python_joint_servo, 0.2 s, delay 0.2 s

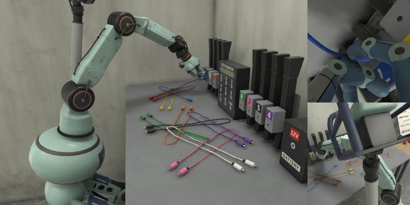R joints -29 23 84 -38 34 50, 614 253 97, 59 1 -81, 81 5 59, 21, tips 0 28 103, 8 -11 132, -8 -12 131. Torso joints 140. Base. Camera 197 -1059 447, 9 94 -33, 99 -12 -6
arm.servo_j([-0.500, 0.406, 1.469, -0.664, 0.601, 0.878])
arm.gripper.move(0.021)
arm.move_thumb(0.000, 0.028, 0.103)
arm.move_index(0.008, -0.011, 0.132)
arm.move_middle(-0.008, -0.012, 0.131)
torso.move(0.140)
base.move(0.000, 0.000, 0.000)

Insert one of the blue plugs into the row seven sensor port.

arm.servo_j([-0.516, 0.371, 1.534, -0.713, 0.582, 0.940])
arm.gripper.move(0.014)
arm.move_thumb(0.000, 0.029, 0.103)
arm.move_index(-0.009, -0.003, 0.125)
arm.move_middle(0.008, -0.003, 0.125)
